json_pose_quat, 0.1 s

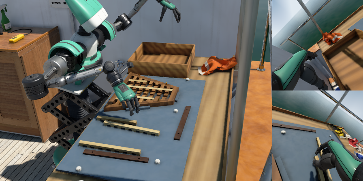R 487 -366 925, 13 8 -99, 80 -60 5, 2, tips 16 35 125, 21 68 125, 6 34 76, -12 69 122, -19 33 63. L 462 473 1101, 0 0 -100, -100 0 0, 96, tips 15 12 123, 21 -106 124, 4 -106 125, -12 -107 122, -28 -104 102. Base. Camera 923 -1483 1677, -31 82 -48, 95 32 -6
{"right": {"position": [0.487, -0.366, 0.925], "rotation": [0.008, -0.891, -0.447, -0.076], "gripper": 0.002, "thumb": [0.016, 0.035, 0.125], "index": [0.021, 0.068, 0.125], "middle": [0.006, 0.034, 0.076], "ring": [-0.012, 0.069, 0.122], "little": [-0.019, 0.033, 0.063]}, "left": {"position": [0.462, 0.473, 1.101], "rotation": [0.001, 0.707, -0.707, 0.000], "gripper": 0.096, "thumb": [0.015, 0.012, 0.123], "index": [0.021, -0.106, 0.124], "middle": [0.004, -0.106, 0.125], "ring": [-0.012, -0.107, 0.122], "little": [-0.028, -0.104, 0.102]}, "base": [0.000, 0.000, 0.000]}

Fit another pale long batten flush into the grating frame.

{"right": {"position": [0.489, -0.377, 0.925], "rotation": [0.004, -0.926, -0.371, -0.075], "thumb": [0.017, 0.034, 0.125]}}
